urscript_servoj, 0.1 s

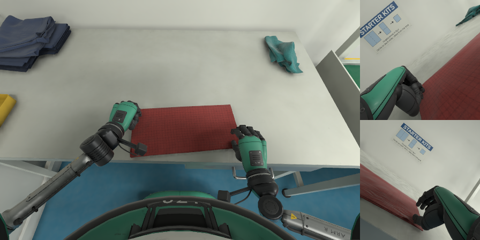R joints -18 61 -49 129 -78 -61 113, 331 -182 807, 69 4 -72, 72 3 69, 20, tips 16 29 124, 21 65 125, 4 64 126, -13 65 122, -27 67 109. L joints -12 43 -27 124 -25 -35 59, 427 151 794, 47 -10 -88, -86 18 -48, 0, tips 21 -44 80, 17 -48 125, 6 -43 74, -10 -40 66, -23 -39 60. Torso joints 266. Base. Head 0 54. Camera 114 0 1303, 50 0 -87, 0 -100 0
servoj([-0.3111, 1.0729, -0.8484, 2.2503, -1.3583, -1.0626, 1.9685]) # right
rq_move(201) # right
set_thumb([0.016, 0.029, 0.124]) # right
set_index([0.021, 0.065, 0.125]) # right
set_middle([0.004, 0.064, 0.126]) # right
set_ring([-0.013, 0.065, 0.122]) # right
set_little([-0.027, 0.067, 0.109]) # right
servoj([-0.2057, 0.7433, -0.4703, 2.1675, -0.4370, -0.6023, 1.0211]) # left
rq_move(255) # left
set_thumb([0.021, -0.044, 0.080]) # left
set_index([0.017, -0.048, 0.125]) # left
set_middle([0.006, -0.043, 0.074]) # left
set_ring([-0.010, -0.040, 0.066]) # left
set_little([-0.023, -0.039, 0.060]) # left
set_torso([0.266])
set_base([0.000, 0.000, 0.0000])
set_head([-0.0012, 0.9485])

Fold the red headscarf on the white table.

servoj([-0.3309, 1.1117, -0.8322, 2.2401, -1.3637, -1.0849, 2.0160]) # right
rq_move(175) # right
set_thumb([0.012, 0.019, 0.126]) # right
servoj([-0.1509, 0.7089, -0.5182, 2.1474, -0.4234, -0.6198, 0.9841]) # left
set_thumb([0.021, -0.044, 0.081]) # left
set_index([0.018, -0.048, 0.125]) # left
set_base([0.000, 0.000, -0.0001])
